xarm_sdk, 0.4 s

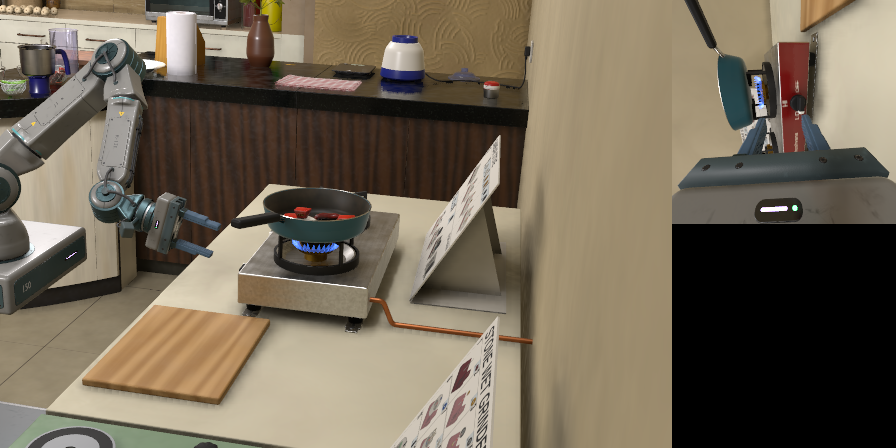R 600 -86 102, 97 2 -25, -25 -6 -97, 50. Base. Camera 1172 -1675 719, -18 93 -32, 98 21 4
arm.set_servo_cartesian([600.1, -86.4, 101.8, -104.7, -2.8, -88.1])
arm.set_gripper_position(385)
base.move(0.0, 0.0, 0.0)

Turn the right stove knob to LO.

arm.set_servo_cartesian([594.1, -86.3, 121.3, -104.7, -2.7, -88.0])
